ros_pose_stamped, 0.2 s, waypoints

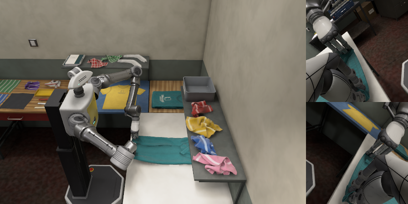R 386 -101 73, 1 0 -100, 0 100 0, 0, tips 17 40 135, 26 55 135, 7 56 136, -11 52 132. L 395 85 73, 1 0 -100, 0 100 0, 2, tips 16 -38 135, 26 -55 136, 7 -57 136, -11 -52 132. Base. Camera 568 -1290 1485, -1 80 -61, 100 1 0
right_pose: {position: {x: 0.3863, y: -0.1005, z: 0.0729}, orientation: {x: 0.001, y: 1.000, z: 0.000, w: 0.003}}
right_gripper: {position: 0.0000}
right_thumb: {thumb_x: 0.0167, thumb_y: 0.0398, thumb_z: 0.1350}
right_index: {index_x: 0.0257, index_y: 0.0546, index_z: 0.1354}
right_middle: {middle_x: 0.0071, middle_y: 0.0560, middle_z: 0.1359}
right_ring: {ring_x: -0.0113, ring_y: 0.0516, ring_z: 0.1318}
left_pose: {position: {x: 0.3951, y: 0.0847, z: 0.0726}, orientation: {x: -0.001, y: 1.000, z: -0.001, w: 0.003}}
left_gripper: {position: 0.0020}
left_thumb: {thumb_x: 0.0164, thumb_y: -0.0378, thumb_z: 0.1347}
left_index: {index_x: 0.0257, index_y: -0.0550, index_z: 0.1359}
left_middle: {middle_x: 0.0071, middle_y: -0.0571, middle_z: 0.1362}
left_ring: {ring_x: -0.0112, ring_y: -0.0519, ring_z: 0.1319}
base: {forward: 0.0000, left: 0.0000, turn_left: 0.000}

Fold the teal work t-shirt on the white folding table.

right_pose: {position: {x: 0.3873, y: -0.1016, z: 0.0972}, orientation: {x: 0.000, y: 1.000, z: -0.001, w: 0.001}}
right_thumb: {thumb_x: 0.0211, thumb_y: 0.0756, thumb_z: 0.1177}
right_index: {index_x: 0.0205, index_y: 0.0368, index_z: 0.1266}
right_middle: {middle_x: 0.0058, middle_y: 0.0451, middle_z: 0.1302}
right_ring: {ring_x: -0.0113, ring_y: 0.0512, ring_z: 0.1317}
left_pose: {position: {x: 0.3952, y: 0.0848, z: 0.0979}, orientation: {x: -0.001, y: 1.000, z: 0.000, w: 0.001}}
left_gripper: {position: 0.0000}
left_thumb: {thumb_x: 0.0204, thumb_y: -0.0738, thumb_z: 0.1187}
left_index: {index_x: 0.0200, index_y: -0.0347, index_z: 0.1261}
left_middle: {middle_x: 0.0061, middle_y: -0.0439, middle_z: 0.1300}
left_ring: {ring_x: -0.0112, ring_y: -0.0511, ring_z: 0.1315}
base: {forward: -0.0002, left: 0.0000, turn_left: 0.000}
